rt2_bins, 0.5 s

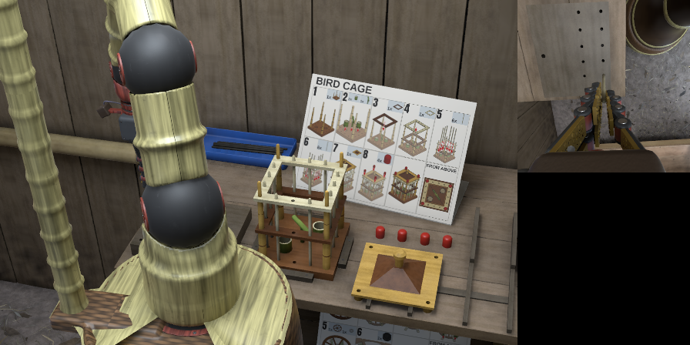R 469 247 220, -3 -2 -100, -100 6 3, 6. Base. Camera -889 -359 1261, 79 20 -58, 22 -97 -4

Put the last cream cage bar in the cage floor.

0 128 128 143 128 128 128 255 128 128 128
